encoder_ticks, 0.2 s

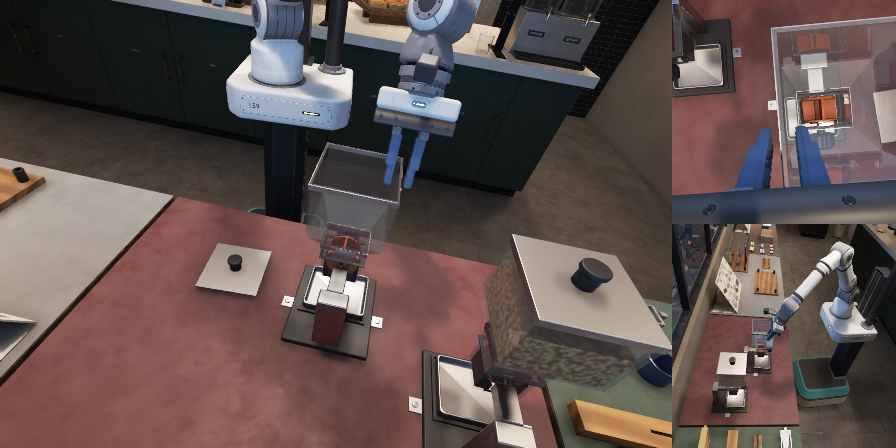R joints -32 33 94 -22 38 55, 625 290 304, 36 -5 -93, -13 -99 0, 20. Torso joints 581. Camera 1063 185 577, -75 4 -66, -6 99 12
1685,2428,3113,1793,2484,2676,20,581

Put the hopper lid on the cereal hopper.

1684,2420,3113,1796,2491,2673,20,581
